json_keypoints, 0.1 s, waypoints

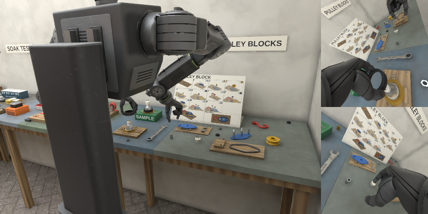R 424 22 139, 0 0 -100, 95 -31 0, 25, tips 12 14 104, 13 65 105, 5 37 62, -8 34 55, -18 32 50. L 427 310 124, 0 -1 -100, -81 58 0, 54, tips 13 -11 104, 17 -77 106, 3 -77 105, -10 -73 103, -23 -73 92. Base. Camera -450 -509 543, 78 54 -32, 55 -83 -5
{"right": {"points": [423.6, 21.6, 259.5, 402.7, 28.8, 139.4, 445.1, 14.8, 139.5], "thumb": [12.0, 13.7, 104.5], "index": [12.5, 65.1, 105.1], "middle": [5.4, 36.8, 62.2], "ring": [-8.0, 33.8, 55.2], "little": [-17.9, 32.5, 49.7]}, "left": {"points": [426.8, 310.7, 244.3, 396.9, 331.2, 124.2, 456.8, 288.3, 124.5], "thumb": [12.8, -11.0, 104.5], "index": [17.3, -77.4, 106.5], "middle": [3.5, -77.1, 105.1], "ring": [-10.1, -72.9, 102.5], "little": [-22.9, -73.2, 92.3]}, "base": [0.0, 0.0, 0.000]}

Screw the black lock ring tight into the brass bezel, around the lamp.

{"right": {"points": [424.2, 20.8, 259.1, 402.8, 28.0, 139.1, 445.6, 14.3, 139.1], "thumb": [12.1, 13.8, 104.5], "index": [12.6, 64.8, 105.1], "middle": [5.4, 36.5, 62.2], "ring": [-8.0, 33.1, 54.7], "little": [-17.4, 32.4, 48.0]}, "left": {"points": [429.6, 320.3, 225.2, 405.0, 335.2, 105.0, 456.1, 305.3, 105.4], "thumb": [13.5, -29.2, 101.5], "index": [17.4, -70.3, 106.6], "middle": [3.8, -63.5, 103.3], "ring": [-10.1, -72.7, 102.5], "little": [-23.2, -74.3, 91.6]}, "base": [0.0, 0.0, -0.001]}
